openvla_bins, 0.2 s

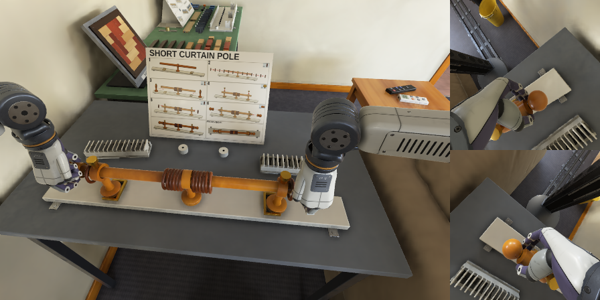R 204 94 532, 8 15 99, -4 99 -15, 31, tips 14 23 124, 24 68 125, 6 72 125, -10 43 56, -22 42 51. L -394 51 573, 4 15 99, 10 -98 15, 31, tips 15 -22 124, 24 -66 125, 6 -71 125, -10 -43 56, -22 -42 51. Base. Camera 559, 0 -69 -72

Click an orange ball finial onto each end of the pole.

128 128 128 128 128 128 45 128 128 128 128 128 128 128 127 128 128 128 128 128 128 128 128 128 128 128 128 128 43 129 124 126 127 130 127 128 130 127 128 128 128 128 128 128 128 128 128
